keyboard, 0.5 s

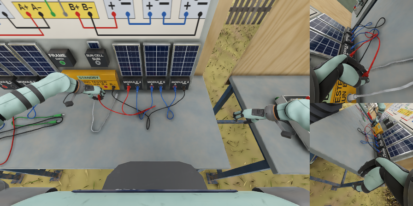R 408 543 277, 6 99 13, -91 0 42, 27, tips 12 19 104, 18 59 105, 3 59 105. L -296 541 412, -6 98 17, -92 1 -38, 8, tips 12 -26 104, 19 -47 105, 4 -48 105. Base. Head 0 54. Camera 632, 0 82 57, 100 0 0

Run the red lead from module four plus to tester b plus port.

R> x1 L> d8 f10 w43 e21 x8
